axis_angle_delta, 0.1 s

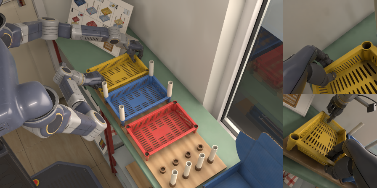R 419 148 53, 21 -1 -98, 98 -5 21, 6, tips 15 37 124, 24 58 126, 7 59 125, -10 40 66, -22 39 60. L 684 193 53, 0 0 -100, -100 5 0, 4, tips 15 -34 125, 23 -53 125, 6 -52 124, -10 -40 65, -22 -39 59. Base. Camera 37 -785 1215, 36 52 -78, 82 -57 0

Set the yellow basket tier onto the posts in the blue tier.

right position: 0.0 0.0 1.0; gripper: 0.2; thumb: 0.0 0.4 0.0; index: 0.0 -0.1 0.0; middle: 0.0 -0.1 -0.1; little: 0.0 0.0 0.0
left position: 0.1 0.0 1.1; rotation: -0.06 -1.00 -0.05 0.1; gripper: 0.0; thumb: 0.2 -2.2 -0.8; index: -0.2 1.0 -0.4; middle: 0.0 0.6 -0.4; ring: 0.0 0.0 -0.2; little: 0.1 0.0 -0.2
base: 0.0 0.0 0.0
